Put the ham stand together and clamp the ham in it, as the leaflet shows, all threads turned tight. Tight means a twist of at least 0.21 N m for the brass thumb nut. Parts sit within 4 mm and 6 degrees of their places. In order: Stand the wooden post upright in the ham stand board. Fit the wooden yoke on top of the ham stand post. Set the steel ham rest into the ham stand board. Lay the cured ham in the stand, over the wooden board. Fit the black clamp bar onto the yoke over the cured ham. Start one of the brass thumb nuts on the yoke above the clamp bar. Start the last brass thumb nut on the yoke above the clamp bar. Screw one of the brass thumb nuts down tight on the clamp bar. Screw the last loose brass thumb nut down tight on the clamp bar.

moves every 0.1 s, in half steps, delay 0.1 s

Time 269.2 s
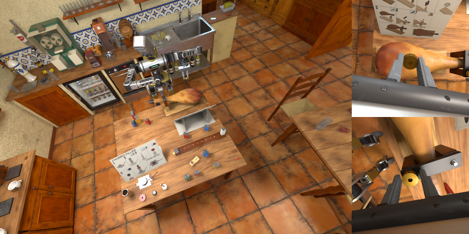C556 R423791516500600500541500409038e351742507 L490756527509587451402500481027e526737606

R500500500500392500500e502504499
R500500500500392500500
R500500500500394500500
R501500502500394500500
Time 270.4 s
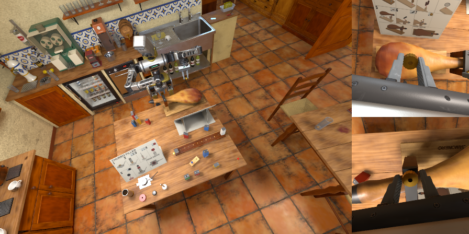C556 R423791516500600500587500549038e352745507 L490756527509587451402500481027e526737606

hold
hold
hold
R500500500500508500500
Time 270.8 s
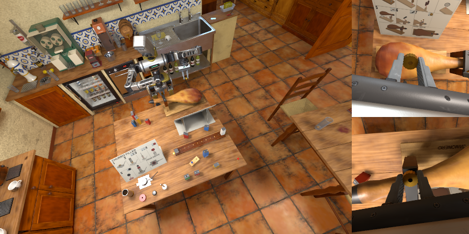C556 R423791516500600500587500548027e352745507 L490756527509587451402500481027e526737606

R500500500500544500500
R500500500500584500500
R500500500500604500500e496484501
R500500500500608500500
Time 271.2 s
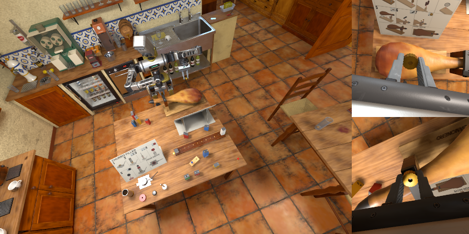C556 R423791516500600500600500510027e352745507 L490756527509587451402500481027e526737606

R500500500500608500500
R500500500500608500500
R500500500500608500500
R500500500500608500500
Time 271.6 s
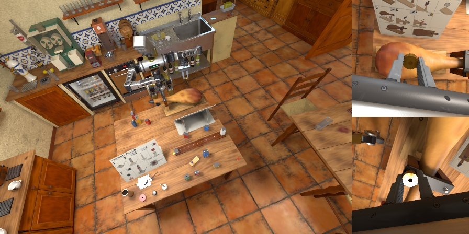C556 R423791516500600500570500429027e351742507 L490756527509587451402500481027e526737606

R500500500500608500500
R500500500500610500500
R500500500500610500500
R500500500500608500500
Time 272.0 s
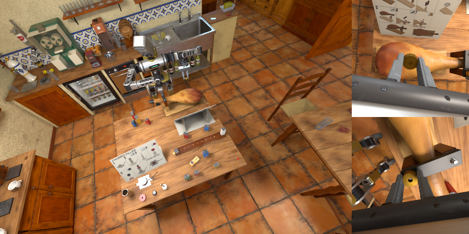C556 R423791516500600500507500400027e351741507 L490756527509587451402500481027e526737606

R500500500500608500500e499484503
R500500500500608500500
R500500500500608500500
R500500500500608500500
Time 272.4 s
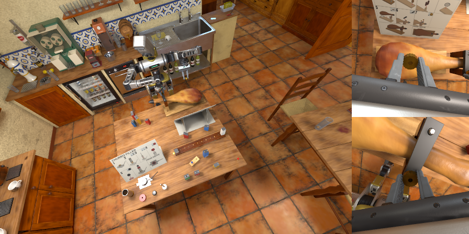C556 R423791516500600500427500431027e351738508 L490756527509587451402500481027e526737606

R500500500500608500500
R500500500500602500500
R500500500500566500500
hold
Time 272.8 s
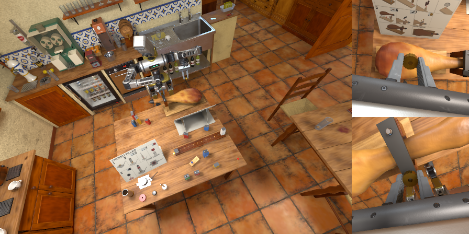C556 R423792516500600500400500491027e351736508 L490756527509587451402500481027e526737606

hold
hold
R500500500500530500500
R500500500500562500500
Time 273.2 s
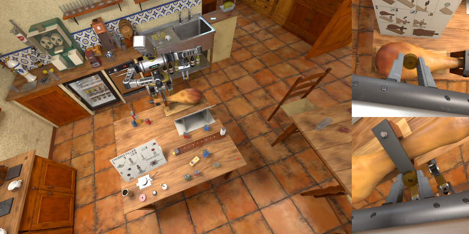C556 R423792516500600500400500495027e351736508 L490756527509587451402500481027e526737606

R500500500500576500500
R500500500500570500500e500482504
R500500500500546500500
hold
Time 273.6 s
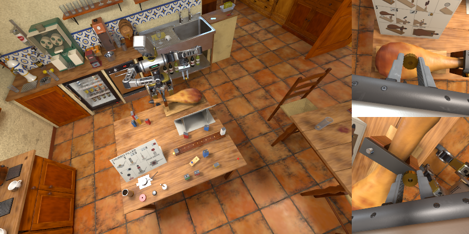C556 R423792516500600500410500543027e351733509 L490756527509587451402500481027e526737606

hold
hold
R497500499500536500500
R497500499500560500500
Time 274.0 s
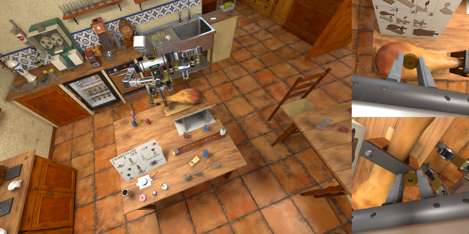C556 R423792516500600500414500552027e351733509 L490756527509587451402500481027e526737606

R498500501500548500500
hold
hold
hold
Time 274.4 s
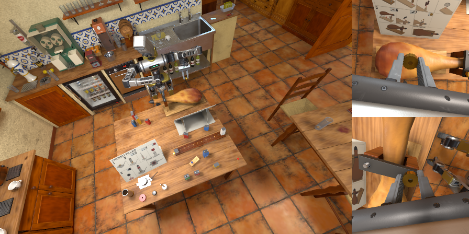C556 R423792516500600499426501568029e351732509 L490756527509587451402500481027e526737606

R498500501501502502516
hold
hold
hold
R500500500
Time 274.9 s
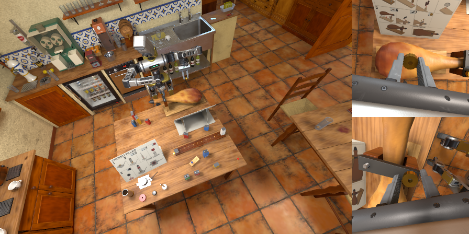C556 R423792516500600499427500568045e351732509 L490756527509587451402500481027e526737606

hold
R500488500 L492506495501492504500
R500466500 L475518486502478512500
R497440497499496498500 L453532473505460519500
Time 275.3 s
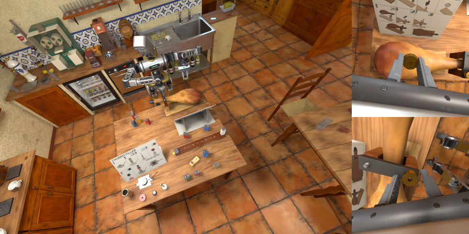C556 R423788516499600500427500568045e351730510 L488757525509587452403496474027e525736603

R494420496496488495500 L436542455507444525500
R478414487491474493500 L426542444510434528500
R456422478484454491500 L422538439511432530500
R432438468479442491500 L419532438510430528500e444484401
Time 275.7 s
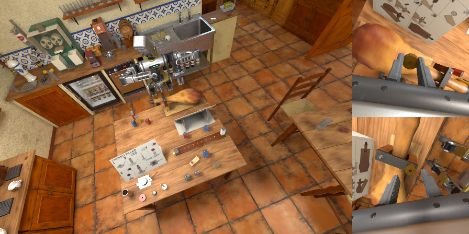C556 R418772513505600493415508552045e343724512 L473766515510593464427482434027e517734583

R417456460476438492500 L420528440512430526500
R407472458474442495500 L419524443511430524500
R404482455474446499500 L418526447512430521500
R403488451471448502500 L419524453512430521500
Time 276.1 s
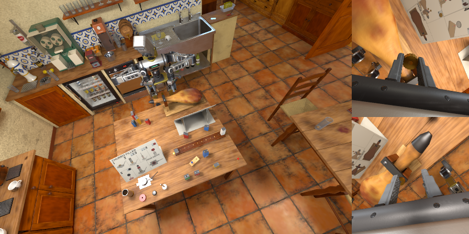C556 R402765506514597481403517515045e326726514 L458771504509597476466480408027e506732568

R404488448469450503500 L417524460514430520500
R408482447469452507500 L415524468515432518500
R414474447466452511500 L414526476516432515500
R429470452466458513500 L424524486515440512500
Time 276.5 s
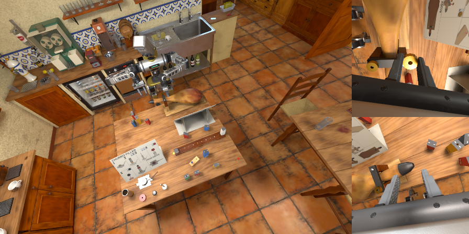C556 R379760493521591464405511471045e301735526 L437777495504600493524493403027e484734551

R452470462474468512500 L441518492512456508500
R475478477484482508500 L463512497507472506500
R492488490493492505500 L485506499
hold
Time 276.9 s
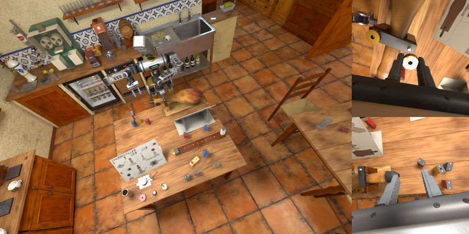C556 R372756488523587455410501456045e296737530 L428780494501600500546500411027e477735547

R500500500
hold
L503508501501500502500
L504522505
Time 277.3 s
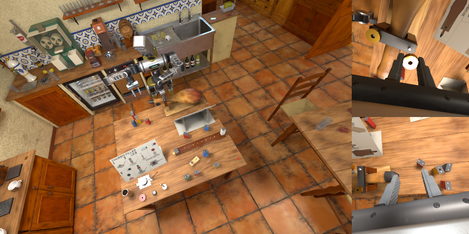C556 R372756488522587455410500455045e296736530 L429781494500600500546500411027e477736547

L507534506
L505538507
L504532505
L501522502
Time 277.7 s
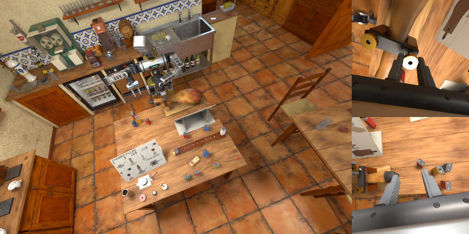C556 R372756488522587456410500455045e296737530 L430787496500600500546500411027e479739548

L500514500
L500512500
L500508500500524500500
L500506500500570500500
